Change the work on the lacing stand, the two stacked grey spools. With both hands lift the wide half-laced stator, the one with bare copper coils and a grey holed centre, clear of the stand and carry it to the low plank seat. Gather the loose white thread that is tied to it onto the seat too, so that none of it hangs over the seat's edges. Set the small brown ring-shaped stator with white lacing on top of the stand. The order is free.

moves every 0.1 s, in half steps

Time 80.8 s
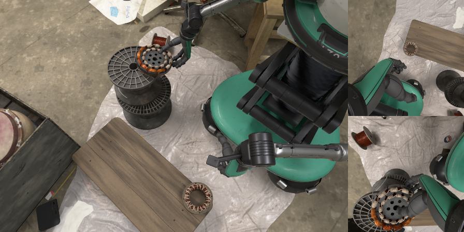C563 R486708420417553481552585511074t515506624i521595625m504595625r488590621l473588609e581614421 L525682313474565572489424564084t515502624i521404626m504403625r488403622l472402606e620646299

R499506504492496533500i500494500m500493500r499500500l500502500e492464539 L450536562531478509500e487498474
R499506502492494533500r500497501 L452536562531478509500e483496475
R496506501492494533500 L452536562529478509500e483498492
R494504501491496531500i500497500 L452536564529478509500e482502517
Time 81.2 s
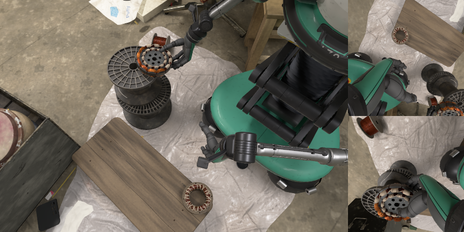C563 R485708421408531476530595507069t515505624i521590625m504589625r488590622l473590609e577607431 L514689326459547579485412545084t515502624i521404626m504403625r488403622l472402606e616646295

R491504504493498529500r500499500e396460585 L450536564531478509500e478502520
R489504505494498524500i500499500e402476562 L452534562529480507500e476500510
R486502502496498517500e439496528 L461528549522482507500e478498502
R488500495497498511500 L472520536516486506500e483498498
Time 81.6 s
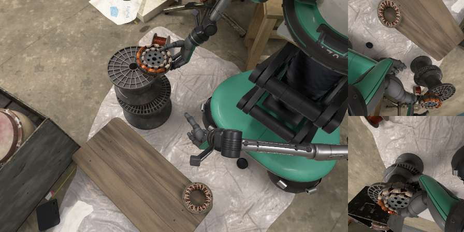C563 R482709421404513473512599504068t515505624i521588625m504589625r488589622l473590609e560602443 L504695339447528580485404524084t515502624i521404626m504403625r488403622l472402606e611646298

R493498498 L486510518509492504500e491498496
hold
hold
R500500498
